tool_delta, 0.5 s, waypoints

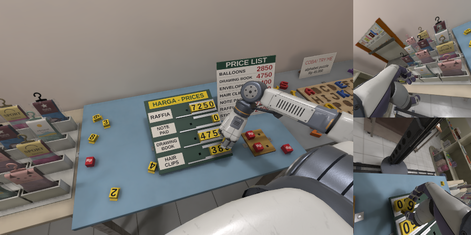R 205 590 389, -6 97 24, -49 18 -85, 29, tips 15 25 124, 24 70 125, 7 70 125, -10 43 56, -22 42 51. L -549 432 85, -1 100 0, 71 0 -70, 37, tips 15 -20 124, 24 -73 125, 6 -73 125, -10 -41 66, -21 -39 59. Base. Head -31 49. Camera 696, 0 76 65, 100 0 0

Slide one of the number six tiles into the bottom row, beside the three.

R430589513509495420485t501515496i499492498m500492498r500500500l501499501 L500500500500500500501t500500500i500500500m500500500r500500499l500500499 B500500500 E500500
